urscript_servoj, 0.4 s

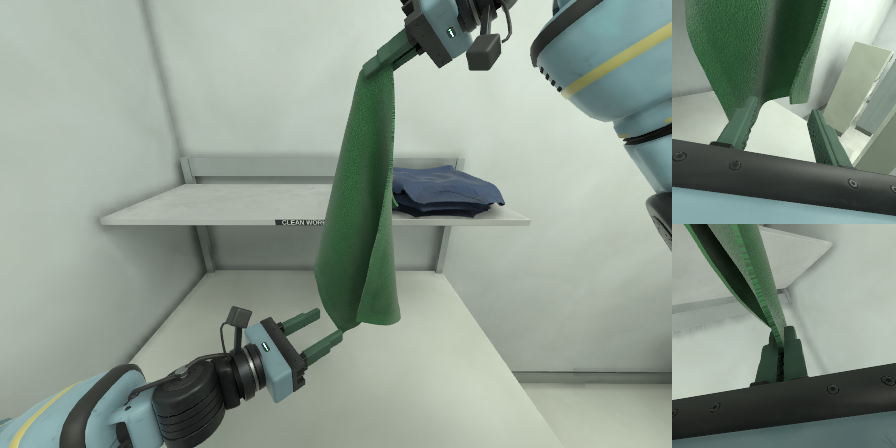R joints 127 19 -49 62 92 -79 -166, 570 -57 1519, 52 73 -45, -71 66 25, 3. L joints 71 47 -73 128 -6 -26 72, 469 21 1114, 62 -78 -3, -78 -62 0, 55. Torso joints 488. Base. Head 0 23. Camera 145 0 1447, 92 0 -39, 0 -100 0
servoj([2.2206, 0.3246, -0.8563, 1.0760, 1.6118, -1.3751, -2.9009]) # right
rq_move(248) # right
servoj([1.2324, 0.8170, -1.2817, 2.2287, -0.1115, -0.4510, 1.2571]) # left
rq_move(127) # left
set_torso([0.488])
set_base([0.000, 0.000, 0.0000])
set_head([-0.0002, 0.3993])

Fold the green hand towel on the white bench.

servoj([2.2199, 0.3249, -0.8553, 1.0756, 1.6131, -1.3749, -2.9030]) # right
rq_move(255) # right
servoj([1.2348, 0.7972, -1.2852, 2.2237, -0.1103, -0.4653, 1.2510]) # left
